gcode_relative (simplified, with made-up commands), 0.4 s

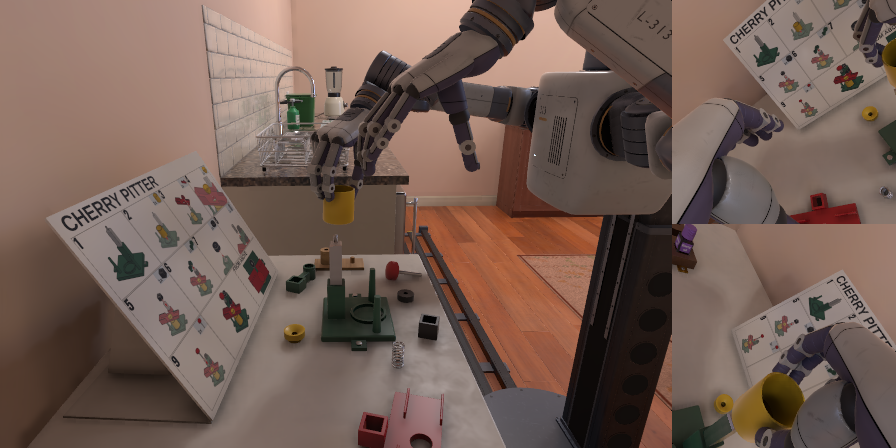R 576 258 228, 15 15 -98, 66 72 21, 44, tips 15 16 125, 23 75 125, 6 75 125, -10 41 57, -22 41 52. L 482 426 308, 0 0 -100, -100 0 0, 96, tips 15 12 123, 21 -106 124, 4 -106 125, -13 -107 122, -28 -104 102. Camera 571 909 402, 2 -94 -33, -100 -1 -1

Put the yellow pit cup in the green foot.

T1 G91 G1 X-38.6 Y7.0 Z-37.7 A-0.2 B0.2 C2.2 S29.1
T1 M100 (thumb) 0.0 0.9 -0.9
T1 M100 (ring) 0.4 1.7 -0.8
